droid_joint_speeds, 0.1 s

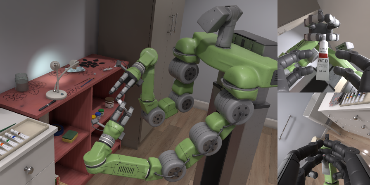R joints -7 -5 64 117 147 145 -96, 476 -46 1021, 75 50 -43, 3 -68 -73, 0, tips 18 -7 146, 18 7 146, -18 11 147, -18 -9 147. L joints -8 33 0 73 -97 144 -141, 439 -8 983, -61 -52 59, 2 74 68, 41, tips 18 29 130, 18 -28 130, -18 -28 130, -18 28 130. Torso joints 466. Camera 832 1010 1534, -36 -84 -41, -93 36 9

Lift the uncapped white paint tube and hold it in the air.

[-0.23, -0.04, 0.22, 0.07, 0.10, 0.18, -0.17, 1.00, 0.000, 0.000, 0.000, 0.000, 0.000, 0.000, 0.000, 0.000, 0.000, 0.000, 0.000, 0.000, 0.16, -0.16, 0.19, 0.52, -0.06, 0.22, -0.06, 0.68, 0.000, 0.000, 0.000, 0.000, 0.000, 0.000, 0.000, 0.000, 0.000, 0.000, 0.000, 0.000, 0.000]
